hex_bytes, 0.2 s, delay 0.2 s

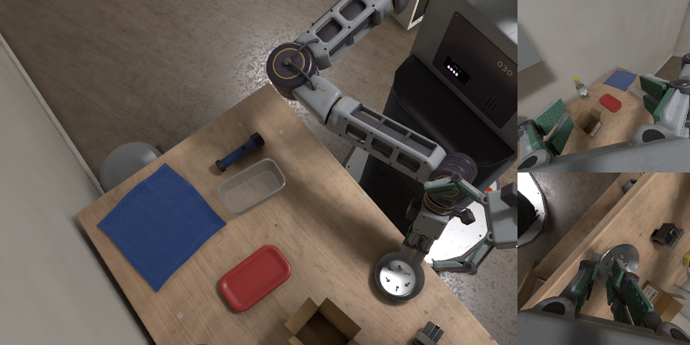R 273 1171 253, -18 89 -42, -36 -45 -82, 22. L 221 819 210, -92 40 1, -1 -4 100, 112. Camera 1234, -6 93 35, 100 7 0

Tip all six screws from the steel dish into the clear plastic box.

7CE7EA8E08017F980CCE5800800800800800800000
